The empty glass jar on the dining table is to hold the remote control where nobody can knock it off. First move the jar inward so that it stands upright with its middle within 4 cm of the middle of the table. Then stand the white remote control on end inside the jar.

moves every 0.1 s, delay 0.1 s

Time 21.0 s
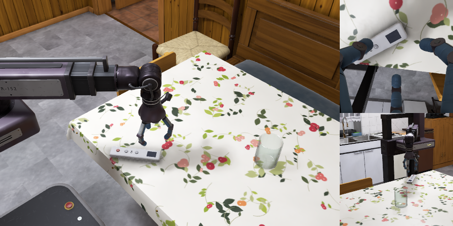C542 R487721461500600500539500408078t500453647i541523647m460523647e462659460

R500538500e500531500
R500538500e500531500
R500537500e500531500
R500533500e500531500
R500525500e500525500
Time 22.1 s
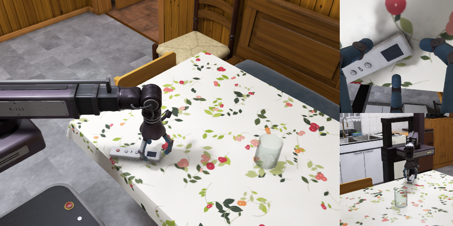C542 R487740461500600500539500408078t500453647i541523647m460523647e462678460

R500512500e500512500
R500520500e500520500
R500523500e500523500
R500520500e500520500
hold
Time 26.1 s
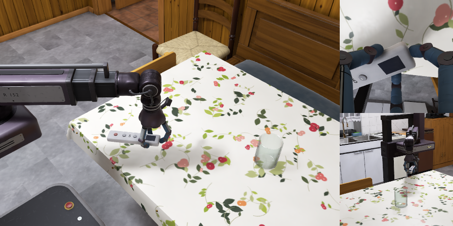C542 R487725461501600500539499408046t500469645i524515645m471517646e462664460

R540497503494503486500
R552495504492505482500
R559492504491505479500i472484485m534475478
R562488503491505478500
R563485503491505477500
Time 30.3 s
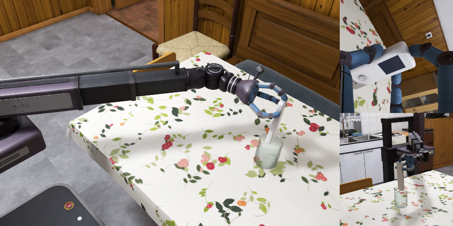C542 R590681459583504445454448428046t500469645i525515645m471516646e514680488

R500533500e500531500
R500533500t499529487i478485489m534474476e500531500
R500533500e500531500
R500533500t499528487i478486489e500531500
R500534500e500531500
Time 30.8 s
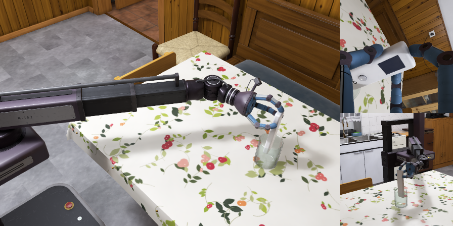C542 R590695459583504445454448428046t500469646i525514645m471516646e514693488

R500533500e500531500
R500530500t499529486i479486489e500531500
R500524500e500528500
R500516500t499529487i479486490e500519500
Rt499528487
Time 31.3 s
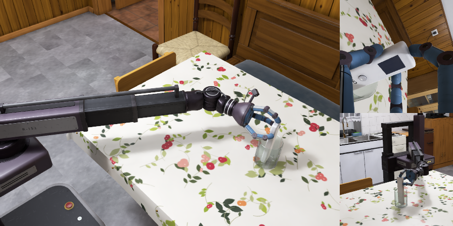C542 R590707459583503444454448428046t500469646i525514645m471516645e514705488

hold
Rt499528487
Rt499529486m533473476
hold
R500501501t499529486
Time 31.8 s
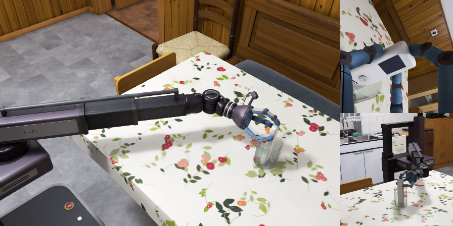C542 R590708459583502444453448429046t500469645i526514646m472517645e514707488

Rt499528487i479487490m532473477
hold
Rt499529486
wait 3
Rt499529486m532472476
Rt499529486
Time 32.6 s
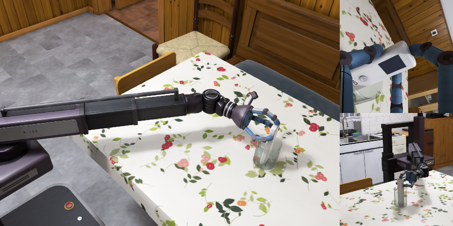C542 R590708459583502444453447429046t500469645i526514646m472517645e514707488

Rt499528486i479488490m531472477
R500500500t499528487m531472478
hold
Rt499528487
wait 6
R500500500500500500500t499516494i488493496m520484490
Rt500502500i499499500m502498500
Rt500499500i501500500m499500500
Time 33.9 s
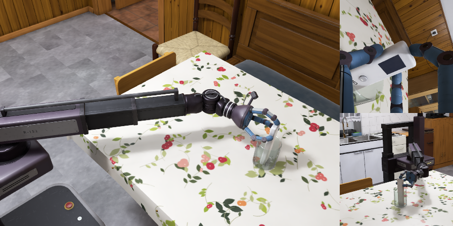C542 R590708459583502444453448429047t500469645i526515646m472517645e514707488

Rt500499500i501501500m499500500
Rt500498500i501501500m499500500
Rt500498500i502501500m498500500
Rt500491500i509505500m493503500
Rt500486500i513508500m486507500
Rm489506500
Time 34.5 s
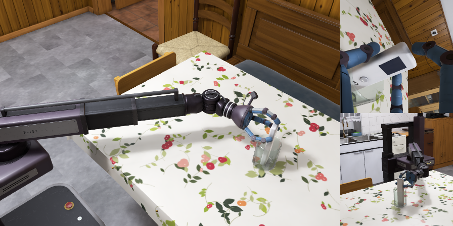C542 R590708459583502444453448429056t500464646i530517646m468519646e514707488

Rm494503500
hold
hold
R494500504
R482501513
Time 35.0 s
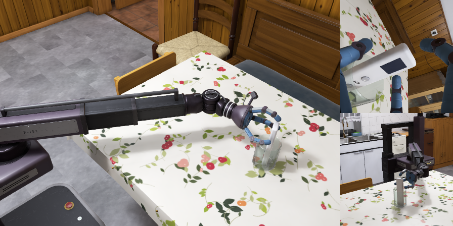C542 R590708459583502444453448429080t500452646i541524646m458525646e514707488

R467501523t500500501
R453501533
R445500537
R440500541500500500500
R442500539
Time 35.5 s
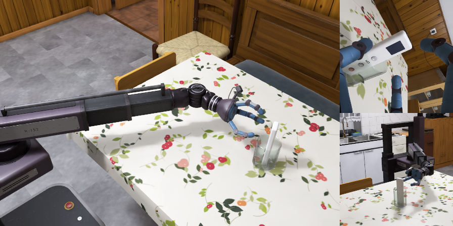C542 R578709467583502445454448429080t500452647i541524646m458525646e502707495

R449500535
R461500527
R477500516
R489500507
hold
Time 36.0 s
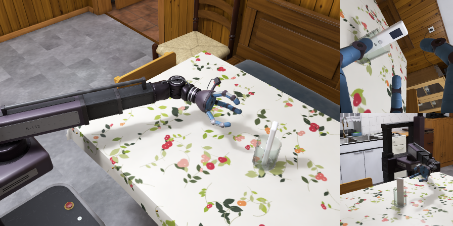C542 R558709480583502445454448429080t500452647i541524646m458525646e484707505

hold
hold
hold
hold
hold
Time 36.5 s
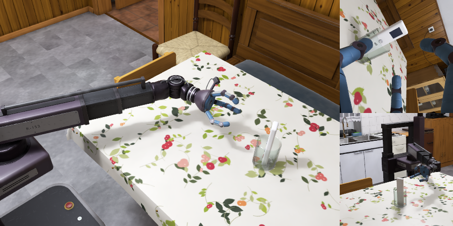C542 R558709480583502444454448429080t500452647i541524646m458525646e483707506

hold
hold
hold
hold
hold
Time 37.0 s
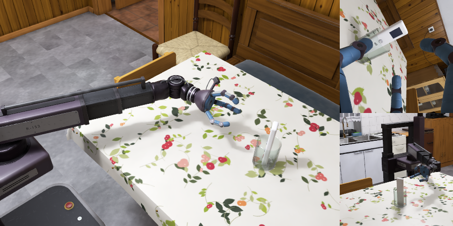C542 R558709480583502445454448429080t500452647i541524646m458525646e483707506

done
